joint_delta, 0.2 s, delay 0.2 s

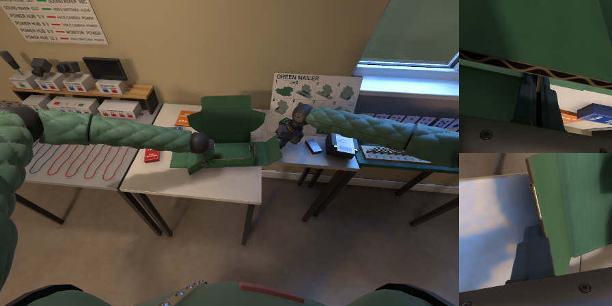R joints 64 50 -87 95 84 -64 40, 763 -247 40, -1 29 -96, -5 96 29, 0. L joints 75 38 -111 108 27 -64 97, 769 124 34, 60 3 -80, -5 100 0, 2. Torso joints 759. Base. Head 0 50. Camera 138 -4 754, 64 0 -77, 0 -100 0

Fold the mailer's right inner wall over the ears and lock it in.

R477494537502567533468501 L498498498496502505497498 T499 B500500500
